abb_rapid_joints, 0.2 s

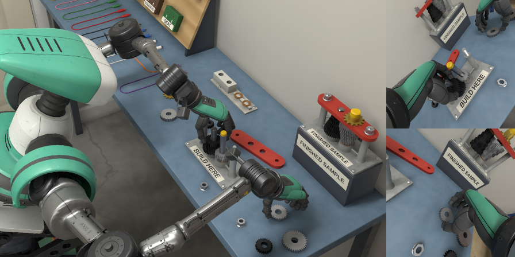R joints -26 107 66 92 101 -62 0, 651 -372 28, 2 1 -100, 95 31 2, 54, tips 15 13 124, 21 82 126, 4 82 125, -12 83 122, -27 85 110. L joints 135 7 -81 91 71 -89 73, 567 -133 68, 2 -2 -100, -98 21 -3, 37, tips 15 -19 125, 21 -70 126, 4 -71 126, -12 -64 122, -28 -65 110. Torso joints 28. Base. Camera 206 -1052 1001, 23 70 -67, 95 -31 1
T_ROB_R: MoveAbsJ [-26.3,107.1,66.4,92.2,100.7,-62.5,-0.2], vmax, fine, tool0;
T_ROB_R: g_MoveTo 54.0;
T_ROB_R: Set_thumb [15.0,13.1,124.4];
T_ROB_R: Set_index [20.9,81.9,125.5];
T_ROB_R: Set_middle [4.1,82.3,125.3];
T_ROB_R: Set_ring [-12.0,83.1,121.6];
T_ROB_R: Set_little [-27.4,84.9,109.5];
T_ROB_L: MoveAbsJ [135.4,6.6,-81.0,90.9,70.9,-88.6,72.6], vmax, fine, tool0;
T_ROB_L: g_MoveTo 36.7;
T_ROB_L: Set_thumb [14.6,-18.6,124.6];
T_ROB_L: Set_index [21.2,-70.2,125.8];
T_ROB_L: Set_middle [3.8,-70.5,125.5];
T_ROB_L: Set_ring [-12.2,-63.9,121.8];
T_ROB_L: Set_little [-27.7,-65.4,109.6];
Set_torso [27.8];
Set_base [0.0,0.0,0.0];

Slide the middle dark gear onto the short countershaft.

T_ROB_R: MoveAbsJ [-27.0,106.4,65.5,93.5,100.0,-61.0,0.2], vmax, fine, tool0;
T_ROB_R: g_MoveTo 55.6;
T_ROB_R: Set_thumb [15.0,11.8,124.6];
T_ROB_R: Set_index [20.9,82.1,125.8];
T_ROB_R: Set_middle [4.1,82.1,125.6];
T_ROB_R: Set_ring [-12.0,82.6,121.6];
T_ROB_R: Set_little [-27.5,84.8,109.5];
T_ROB_L: MoveAbsJ [136.7,6.2,-79.4,89.3,72.1,-90.0,71.1], vmax, fine, tool0;
T_ROB_L: g_MoveTo 39.0;
T_ROB_L: Set_thumb [14.8,-18.4,124.6];
T_ROB_L: Set_index [21.2,-72.2,125.8];
T_ROB_L: Set_middle [3.8,-72.5,125.5];
T_ROB_L: Set_ring [-12.2,-65.9,121.8];
T_ROB_L: Set_little [-27.7,-67.4,109.6];
Set_base [0.0,-0.1,0.0];
